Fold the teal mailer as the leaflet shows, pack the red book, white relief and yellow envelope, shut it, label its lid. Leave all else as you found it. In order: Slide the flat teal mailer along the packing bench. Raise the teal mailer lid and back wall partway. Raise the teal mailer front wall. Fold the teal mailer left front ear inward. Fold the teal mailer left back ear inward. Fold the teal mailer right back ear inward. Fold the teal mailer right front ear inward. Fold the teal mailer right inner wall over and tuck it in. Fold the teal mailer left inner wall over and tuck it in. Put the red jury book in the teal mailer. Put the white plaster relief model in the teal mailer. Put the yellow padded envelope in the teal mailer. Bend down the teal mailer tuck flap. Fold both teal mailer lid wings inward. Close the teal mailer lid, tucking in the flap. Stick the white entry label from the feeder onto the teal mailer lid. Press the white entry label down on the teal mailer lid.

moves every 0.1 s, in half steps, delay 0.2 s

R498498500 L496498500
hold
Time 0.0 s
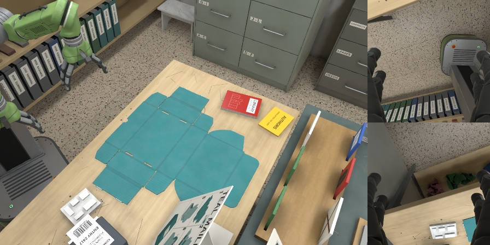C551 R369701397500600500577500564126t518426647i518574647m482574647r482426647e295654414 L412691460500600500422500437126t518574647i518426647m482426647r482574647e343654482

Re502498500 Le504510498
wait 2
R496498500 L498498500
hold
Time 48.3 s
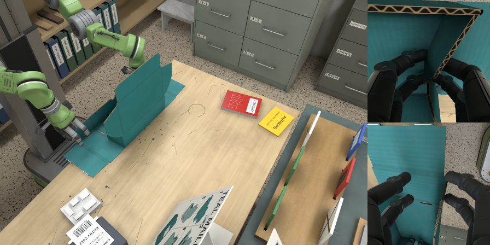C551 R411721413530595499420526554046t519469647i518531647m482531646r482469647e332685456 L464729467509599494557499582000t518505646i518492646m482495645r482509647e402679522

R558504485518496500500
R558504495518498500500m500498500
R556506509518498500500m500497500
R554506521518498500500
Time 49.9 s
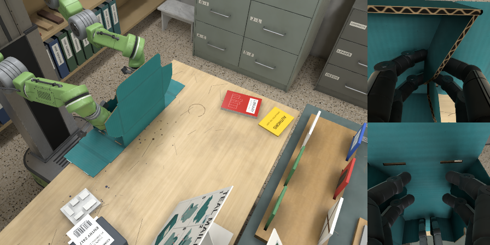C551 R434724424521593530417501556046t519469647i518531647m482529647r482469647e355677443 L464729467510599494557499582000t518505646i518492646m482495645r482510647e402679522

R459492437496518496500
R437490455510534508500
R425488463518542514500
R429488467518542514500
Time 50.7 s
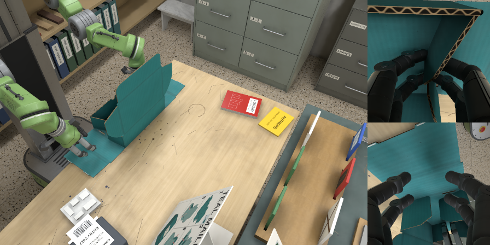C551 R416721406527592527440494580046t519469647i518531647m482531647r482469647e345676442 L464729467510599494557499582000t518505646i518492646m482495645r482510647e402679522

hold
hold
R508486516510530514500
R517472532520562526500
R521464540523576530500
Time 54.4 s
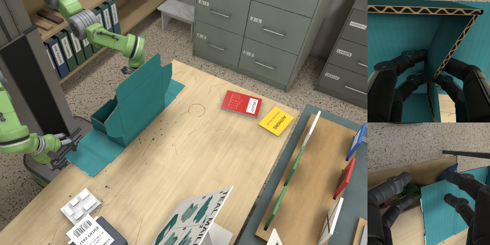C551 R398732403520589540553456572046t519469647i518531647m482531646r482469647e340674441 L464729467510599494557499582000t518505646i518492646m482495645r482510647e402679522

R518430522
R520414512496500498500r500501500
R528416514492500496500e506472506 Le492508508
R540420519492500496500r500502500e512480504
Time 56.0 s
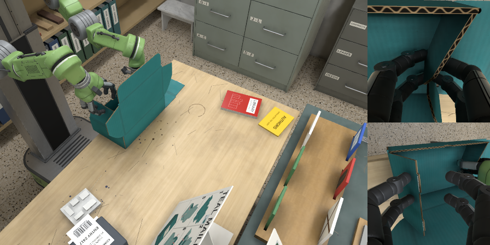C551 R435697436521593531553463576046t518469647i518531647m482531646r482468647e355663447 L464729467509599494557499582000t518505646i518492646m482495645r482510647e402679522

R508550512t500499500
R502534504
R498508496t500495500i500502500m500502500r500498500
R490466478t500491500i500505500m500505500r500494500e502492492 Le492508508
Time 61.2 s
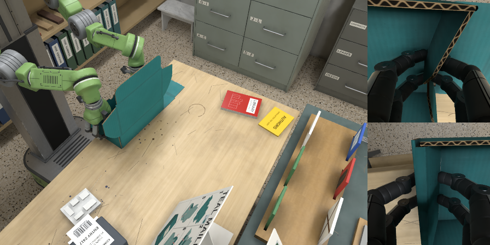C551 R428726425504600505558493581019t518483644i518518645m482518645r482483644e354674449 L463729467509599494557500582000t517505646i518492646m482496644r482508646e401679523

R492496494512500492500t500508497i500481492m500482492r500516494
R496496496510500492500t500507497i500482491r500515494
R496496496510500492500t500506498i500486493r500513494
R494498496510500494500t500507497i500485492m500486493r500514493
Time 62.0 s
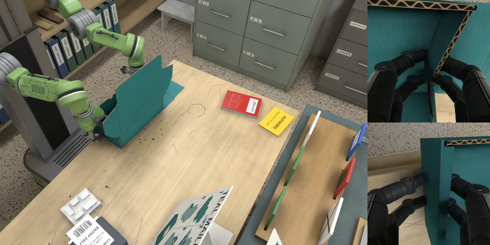C551 R427726423514597519557476579005t518490642i518511643m482511643r482490642e350675447 L463729467509599493557500582000t517505646i518492646m482496644r482508646e401679523

R498500500498498500500i500481489m500482490 Lt501482490i499527485m499521488r499476487
R498502504488500508500t500508496 L500500504t500494497i500510496m500508497r500491497
R496506506478502516500i500480489 Lt500501500i500499500m500499500r500501500
R498504504482502512500 L500498504t500501500i500499500r500501500
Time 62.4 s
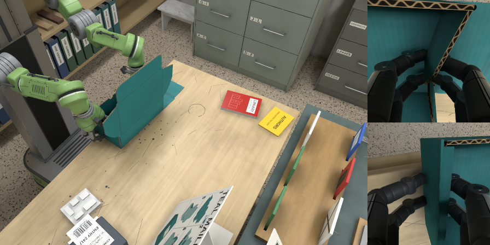C551 R427726423513597518557478579004t518490642i518511643m482511643r482491642e351675448 L463729467509599493557500582000t517505646i518492646m482495645r482509646e401679523

Ri500481490m500482491r500517492 Lt500501500i500499500m500499500r500501500
Ri500482490m500483492 L498496500t500502499i500499499m500498499r500502499
L498490500t501507499i500495499m500494500r500505499
L500466504t501514500i500489500m500487501r500512499
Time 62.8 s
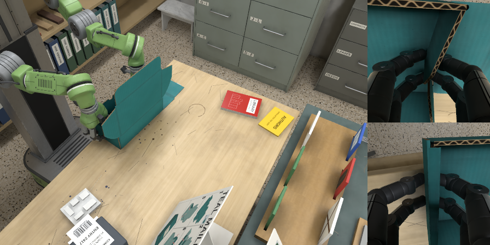C551 R427727423506599508559490580004t518490642i518510642m482510642r482490642e352674449 L463728467510599493557500582002t517507647i518489647m482493645r482511647e401679523

L502438506t501517501i500484501m500482502r500515501
L504416508i500489501m500487502r500511501
L502412502496500504500t501496500i500504500m500503500r500497500
R498498498500496500500 L491442462474500520500t500488500i500512500m500512500r500488500
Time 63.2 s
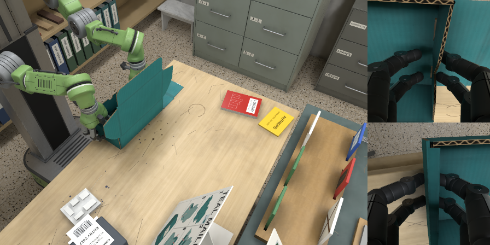C551 R427727423506599508559490580004t518489642i518509642m482510642r482490642e352674449 L463720468510599493557500582030t518523647i518477647m482479646r482523647e402674522

R498500492500494500500 L481478420451502537500t500488500i500513500r500488500
R500500490500492500500 L474500396439502545500t500497499i500505499m500504499r500495499
R500500490500492500500 L470508390437502547500t500490496i500515494m500515494r500485494
R500498490500492500500 L460524399447502539500t500499499i500502499m500502499r500498499
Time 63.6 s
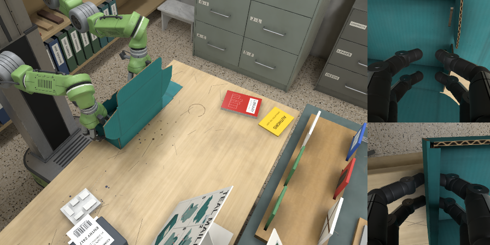C551 R427727422506599508557490582004t518489642i518509642m482510642r482490642e353674448 L461710457493595471555528579011t518513647i518487647m482487647r482514647e408670521

R498498492500494500500 L450542409460500527500t500493498i500509497m500509497r500491497
R496498494500496500500 L441562421t500490496i500514494m500513494r500486494
R496498498 L439568439t500489495i500516492m500515492r500484492
L457546465t500504502i500496502m500496502r500504502
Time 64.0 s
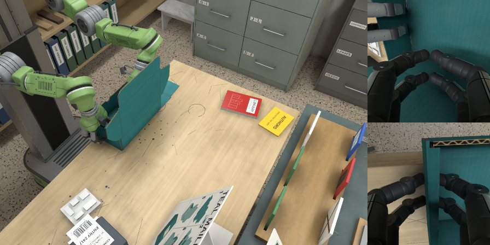C551 R427727420506599508553490584004t518489642i518509642m482510642r482490642e353674447 L452716435471577443544564563000t518508644i518494644m482494644r482507644e409675518

Ri500483491 L482520488i500493503m500493503r500506503
Lt500504502i500493503
hold
Lm500499501
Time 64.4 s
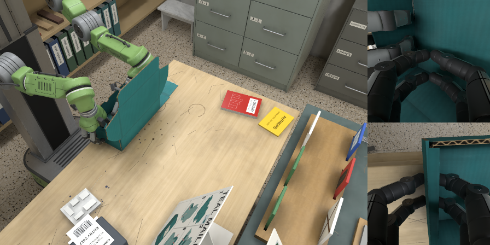C551 R427727420506599509552490585004t518489642i518509642m482510642r482490642e354674447 L445724429471576442544564563003t518510646i518492646m482491646r482510646e407677518

Lr500499500
Lr500499500
R498498502
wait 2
L498510474498500502500i500498501
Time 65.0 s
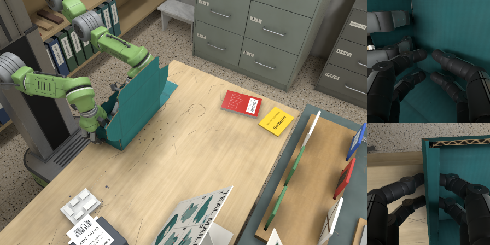C551 R427727420506599509552490585004t518489642i518509642m482510642r482490642e354674447 L445724429471576442544564563006t518511646i518490646m482489647r482511646e406677518

L495522448496500504500
L489518444496500502500i500496501
Rt500507497i500487494m500488494r500514494 L481512460
R498498502t500502499i500495498m500495498r500505498 L488512480i500497500
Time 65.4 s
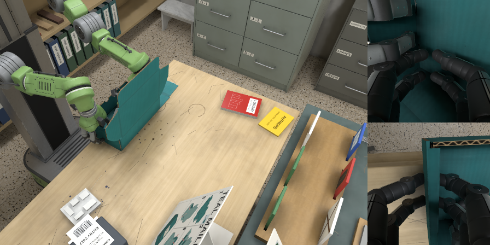C551 R427727420506599509552490585004t518489642i518509642m482510643r482490642e353674447 L444727421469574441543566561006t518511646i518489647m482489647r482511646e409676513

R498496504t500499500i500501500m500500501r500499500 L492518494
R498494504t500499500i500501500m500501500r500499500 Lt500501501i500499500
Rt500499500i500502500m500502500r500499500 L498510502
R500496500t500499500i500502500r500499500 Lt500504502i500501500r500503501
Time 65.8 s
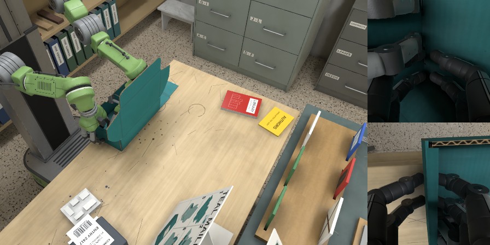C551 R427726420506599508552490585008t518487643i518511643m482511644r482487643e353674447 L443729418470574440543566561005t518508645i518487647m482489647r482509646e409677511

R500492500t500499500i500502500m500502500
R496472502498500502500t500499499r500500499 Lt500506503i500502500r500505502
R494448504494500504500 Lt500507503
R492430504490498506500 Lr500506502
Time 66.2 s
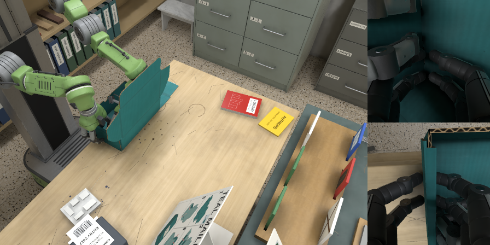C551 R426724420505600508552490585012t518485643i518513643m482513643r482486643e354673447 L443729418470575441543566561004t519507645i518488647m482489647r482508646e409677511

R494426510488498508500t500501500 Lt500508504
R501446530492500506500 Lt500509504r500506502
R507470548496500504500t500498502i500504501m500505501r500496502
R505490536t500495503i500507502m500507502r500494503e504498512 L496510502t499510504r500506502e500500500
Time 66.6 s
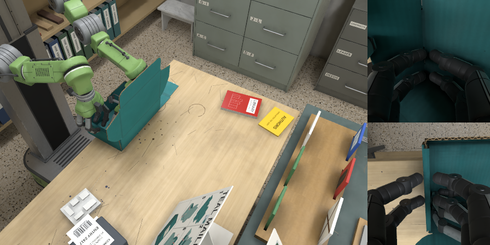C551 R426710423501600501552499585012t518486642i518513643m482513643r482486643e355666449 L443729418470574440543566561003t519508646i518489647m482489647r482510647e409677511

Rt500494503i500508503m500507503r500493503 Lr500506501
R500500500500500500500t500495502m500505502r500495502 Lt499511504
R498500500t500496501i500504501m500503501
Ri500502501r500498501 Lt500512504
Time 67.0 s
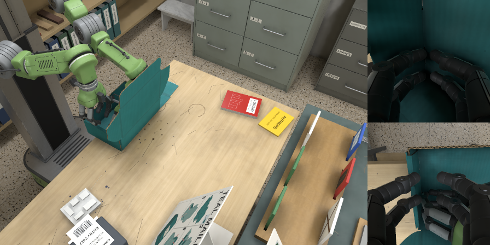C551 R426709428500600500552500585025t518480646i518521646m482520646r482479646e355666451 L443729418470574440543566561004t518508646i518489647m482489647r482510647e409676511

R498502500m500502501
R500514500m500501500 Lt500512504
R498528500m500501500 Lt499513504
R498534500
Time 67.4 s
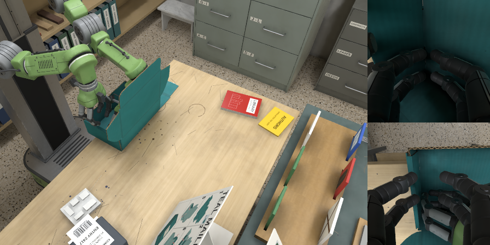C551 R426710428500600500552500585029t518477646i518523647m482522647r482478647e355666451 L443728418470574440543566561004t519509646i518489647m482489647r482511647e409676511

R498540500r500499500
R498540500t500497502 Lt500513504
R498532502t500495503i500499500m500499500r500498501 L500512502
R500508502t500498502i500493498m500494498r500503500 L502500502r500502501
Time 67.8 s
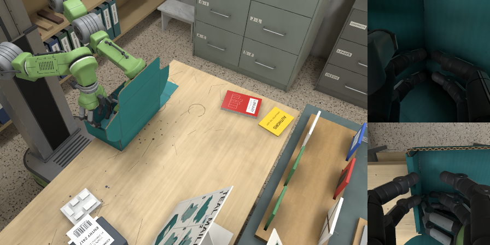C551 R426712427500600498552501585027t519480643i518523647m482523646r482481645e355667451 L443728418470574440543567561006t517510646i518489647m482489647r482513647e409676511

R500482502t500501501i500489497m500489497r500508498 L504490506
R498478502t500502500i500491497r500507498 L508486516t501512503r500499500
R496484502502502498500t500498502i500506502m500505502r500494502 L510488526r500497499
R494494504 L506494522t501506501
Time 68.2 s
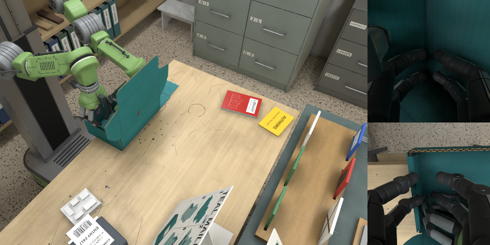C551 R427710427500600500552500585017t519481645i518514644m482514644r482486644e355666451 L444727419470574441543566561011t518516648i518489647m482489647r482515648e409676512

Ri500508502r500492502 L500498512t501502501r500497499
Lt500499500
Lt500497500
L500500500t500496499
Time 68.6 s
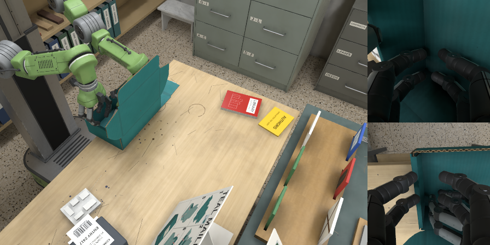C551 R426709428500600500553500585029t519477647i518522647m482522647r482478647e355665451 L445726422470574441543566561015t519520649i518489647m482489647r482511647e409676513

Lt500494498
Lt500494498
L498496500
hold
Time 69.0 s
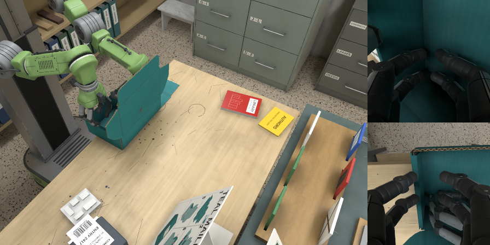C551 R426709428500600500553500585029t519477647i518523647m482522647r482477646e355665451 L445726422470575441543566561008t519513647i518489647m482489647r482511647e409676513

hold
hold
R500498504t500506500i500495500m500495500r500505500 L517486534t499505500i500495500m500495500r500505500
R502494506 L533468565504500498500t499511500i500489500m500489500r500511500
R502492508i500495500r500505500 L533448577514500494500t500515500i500484500m500484500r500516500
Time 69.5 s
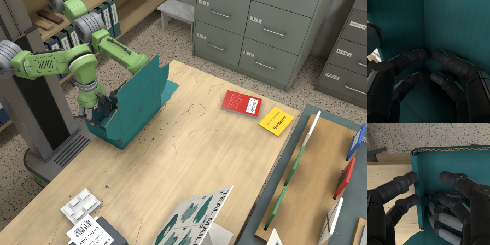C551 R426709428500600500553500585029t519478647i518522647m482522647r482477646e355665451 L445726422470575441543566561007t519512647i518489647m482489647r482511647e409676514

R500494508t500503499i500496499m500495499r500504499 L521436572524500490500t500514500i500484500m500484500r500516500
R500496506t499500500i500499500m500499500r500501500 L513428568528500488500
R500494504 L513430568530500489500
R502494504t500499500 L521454580524500492500
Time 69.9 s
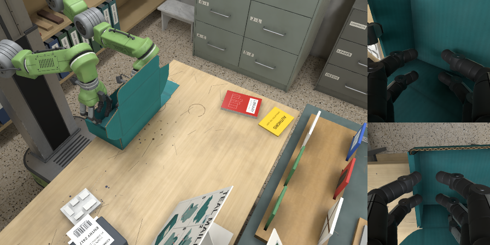C551 R427708429500600500553500585017t519484646i518517646m482516647r482483646e355664451 L452715437474582449546557568040t518528647i518473647m482472647r482527647e408671519

R504494506 L532478593518500496500
R514496508 L536494603514500498500
R530498507 L536496607512500498500
R564504509 L536500607512500498500
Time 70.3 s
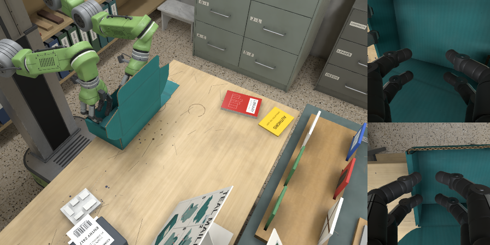C551 R428707430500600500553500585018t518483647i518517646m482517647r482483646e357663451 L457707455479590462549543576046t518530647i518469647m482469647r482531647e409667523

R590516510 L534502605510500498500
R574546507 L530510606510500498500
R536576503 L524514600508500498500
R508590502 L513510564506500498500
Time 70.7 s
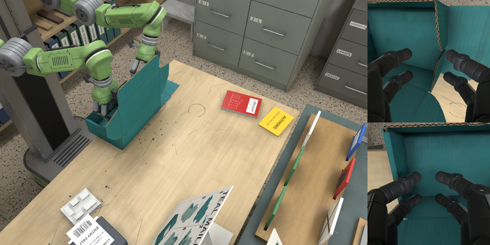C551 R442710432499600501553500585018t519483646i518517647m482517647r482483646e370662449 L465707477481593468549537579046t518530647i518469647m482469647r482531647e408665531

R496588502 L500502526
R494570500
R496546498
R500520498
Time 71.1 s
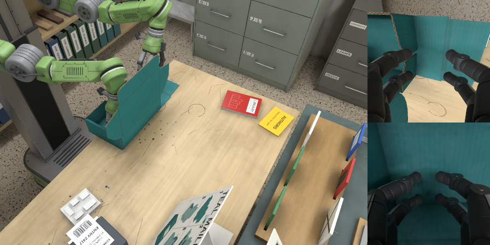C551 R445728432499600500553500585018t519483646i518517647m482517647r482483646e370670450 L468709488482594470549535580046t518530647i518469647m482469647r482531647e408666533

R496518500
hold
Rm500502501r500500501
Rm500500501
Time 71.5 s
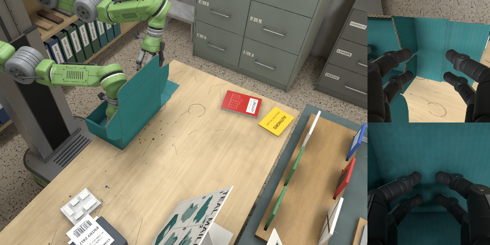C551 R445729432500600500553500585018t519483646i518517646m482516646r482483646e370671449 L467709488482594471549534580046t518530647i518469647m482469647r482531647e408666533

Rt500503499i500495498m500495498r500506498
Rt500505499i500493498m500493498r500507498
R496518500 L502500498
Ri500496499m500496499r500504499
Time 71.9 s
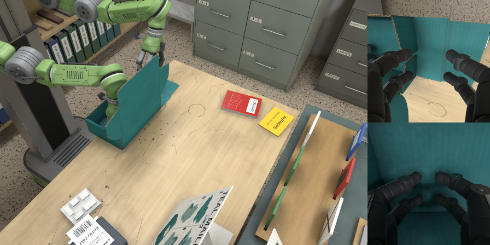C551 R445730432500600500553500585013t519484645i518513645m482513645r482487645e370671449 L467709488482594471549534580046t518530647i518469647m482469647r482531647e408666533

Rt499497502i500506502m500507502r500494502
hold
hold
Rt499497502i500505502m500506502r500495502 L497522542496500506500
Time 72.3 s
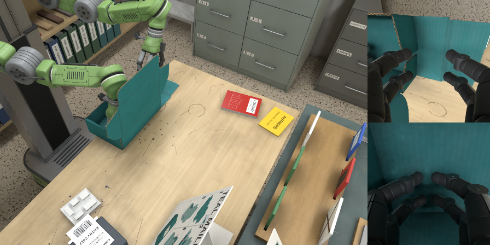C551 R445730431499600500553501585013t519485645i518513645m482512645r482487645e371670449 L468709488482594471549534580046t518530647i518469647m482469647r482531647e408666533

Rt499497502i500505502m500506502r500495502 L495542584494500512500
Rr500495502 L494554604492500516500
Rt499497502i500505502m500506502r500494502 L494554600494500514500
Ri500506502 L491558570498500510500
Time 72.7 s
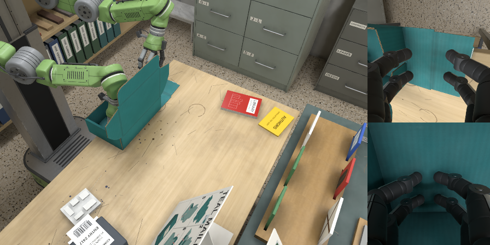C551 R445730432500600500553500585015t519484646i518515646m482515646r482485646e371670449 L467716502476591467547541579046t518530647i518469647m482469647r482531647e407668538

Rt499497502r500494502 L491560536500500504500
Rt499497502m500505502 L492558512
L494548496
Rt499497502i500505502m500505502r500495502 L481528468
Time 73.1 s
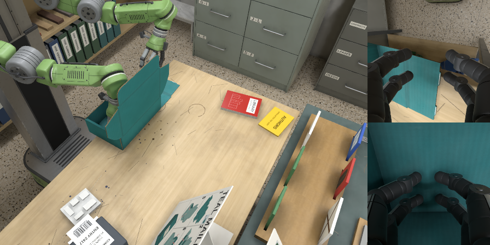C551 R445729432500600500553500585017t518483646i518516646m482517646r482484646e371670449 L465729512471589466545544578046t518530647i518469647m482469647r482531647e407673541

Ri500505502 L469504449
Rm500505502r500495502e496506500 L473468456e478500492
Re496512500 L490436476500500498500
L500422480500500496500
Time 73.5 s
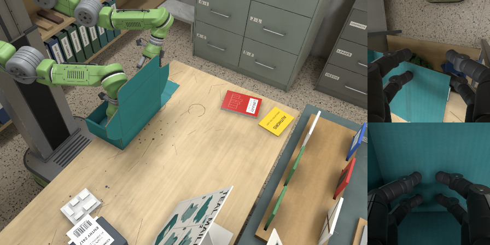C551 R445729432500600500553500585018t518483647i518517647m482517647r482483647e371670449 L460730505472590466545543578046t518530647i518469647m482469647r482531647e402675540

Rt499496502m500504502 L502422472500500492500
L499426460500500492500r500498500
L497430452500500494500
Rt499496501 L495436444502502496500e506474484
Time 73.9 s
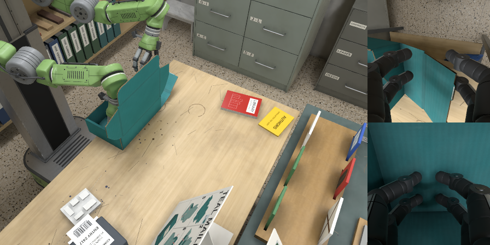C551 R445729432500600500553500585018t518483647i518517647m482517647r482483647e371671449 L460714500477591466547541578046t518530647i518469647m482469647r482533647e401668539

L493442440502502496500r500497500e510478480
Rr500496501 L491450432e510482478
L487458428500500498500e510484476
L483468426502500498500e508490474
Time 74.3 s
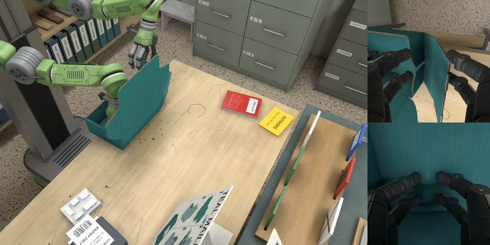C551 R445729432500600500553500585019t518482647i518517647m482517647r482482647e370671449 L459702487479592467549539578047t518531647i518469647m482469647r482531647e403663535

Rt500497501r500497501 L481474424t500500499
L475480426r500499499
Rt500498501 L469484433
Rm500505501 L467500441
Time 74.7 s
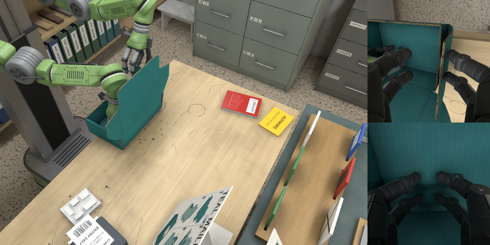C551 R445729432500600500553500585019t518482647i518517647m482517647r482482647e370671449 L454696472480593469549537579047t518531646i518469647m482469647r482531647e404661529

Ri500504501 L469516447
L475532458r500498500
Ri500503501r500498501 L481542468i500502500m500502500r500498500
L490548480t500496499i500507498m500507498r500493499
